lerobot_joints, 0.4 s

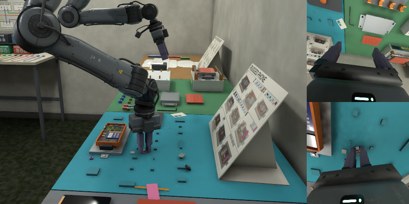R joints -16 30 -29 93 -34 -59 133, 226 -229 14, 0 0 -100, 91 42 0, 16. L joints -41 -3 3 139 -8 -79 3, 276 248 256, 34 0 -94, 0 100 0, 94. Torso joints 743. Base. Camera 313 -1079 458, -6 95 -31, 100 7 1
{"right_j1.pos": -15.8, "right_j2.pos": 30.0, "right_j3.pos": -28.9, "right_j4.pos": 93.3, "right_j5.pos": -34.4, "right_j6.pos": -59.3, "right_j7.pos": 133.0, "right_grip.pos": 17, "left_j1.pos": -40.5, "left_j2.pos": -2.9, "left_j3.pos": 3.3, "left_j4.pos": 139.4, "left_j5.pos": -7.7, "left_j6.pos": -78.6, "left_j7.pos": 3.2, "left_grip.pos": 100, "t1.pos": 743.4, "forward.pos": 0.0, "left.pos": 0.0, "turn_left.pos": 0.0}

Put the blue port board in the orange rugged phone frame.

{"right_j1.pos": -15.9, "right_j2.pos": 30.0, "right_j3.pos": -28.9, "right_j4.pos": 93.3, "right_j5.pos": -34.4, "right_j6.pos": -59.4, "right_j7.pos": 133.1, "right_grip.pos": 0, "left_j1.pos": -40.5, "left_j2.pos": -3.2, "left_j3.pos": 3.5, "left_j4.pos": 139.4, "left_j5.pos": -7.8, "left_j6.pos": -78.6, "left_j7.pos": 2.9, "left_grip.pos": 100, "t1.pos": 743.4, "forward.pos": 0.0, "left.pos": 0.0, "turn_left.pos": 0.0}
